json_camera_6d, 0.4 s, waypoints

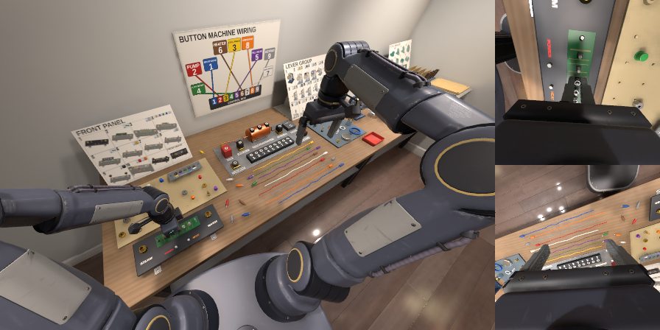R 222 -91 541, 0 66 75, -95 23 -20, 110. L -274 248 640, 0 66 75, -53 -64 56, 11. Base. Camera 704, 0 -66 -75
{"right": {"position": [0.222, -0.091, 0.541], "rotation": [0.309, 0.717, -0.625, -0.951, 0.232, -0.204], "gripper": 0.110}, "left": {"position": [-0.274, 0.248, 0.640], "rotation": [-0.848, 0.397, -0.350, -0.529, -0.640, 0.557], "gripper": 0.011}, "base": [0.000, 0.000, 0.000]}

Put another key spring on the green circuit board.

{"right": {"position": [0.222, -0.091, 0.541], "rotation": [0.309, 0.717, -0.625, -0.951, 0.233, -0.204], "gripper": 0.110}, "left": {"position": [-0.274, 0.250, 0.642], "rotation": [-0.848, 0.397, -0.350, -0.529, -0.641, 0.556], "gripper": 0.026}, "base": [0.000, 0.000, -0.001]}
